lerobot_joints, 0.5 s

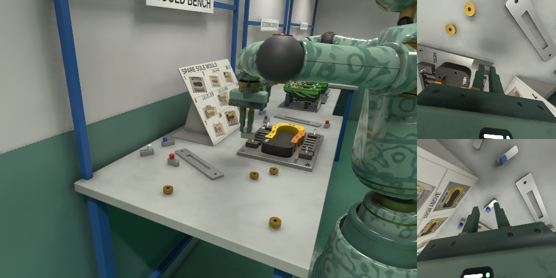R joints 110 44 -107 89 -111 95 51, 559 -266 100, 0 1 -100, -59 -81 0, 33. L joints 108 44 -101 110 -118 100 128, 478 188 112, 0 0 -100, 100 5 0, 12. Torso joints 255. Base. Camera 198 1003 409, 42 -83 -37, -89 -46 3
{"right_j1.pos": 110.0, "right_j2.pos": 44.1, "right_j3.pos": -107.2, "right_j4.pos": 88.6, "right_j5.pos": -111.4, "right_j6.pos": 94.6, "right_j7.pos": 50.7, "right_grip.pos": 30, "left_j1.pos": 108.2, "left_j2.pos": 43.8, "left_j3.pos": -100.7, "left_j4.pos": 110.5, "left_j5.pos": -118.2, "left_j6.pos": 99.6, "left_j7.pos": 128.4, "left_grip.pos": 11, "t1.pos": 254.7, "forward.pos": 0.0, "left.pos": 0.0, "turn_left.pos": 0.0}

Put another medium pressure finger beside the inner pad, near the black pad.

{"right_j1.pos": 110.5, "right_j2.pos": 47.6, "right_j3.pos": -110.7, "right_j4.pos": 75.2, "right_j5.pos": -108.5, "right_j6.pos": 93.5, "right_j7.pos": 12.8, "right_grip.pos": 30, "left_j1.pos": 105.0, "left_j2.pos": 23.3, "left_j3.pos": -97.2, "left_j4.pos": 100.9, "left_j5.pos": -118.8, "left_j6.pos": 100.5, "left_j7.pos": 136.7, "left_grip.pos": 0, "t1.pos": 254.7, "forward.pos": 0.0, "left.pos": 0.0, "turn_left.pos": 0.0}
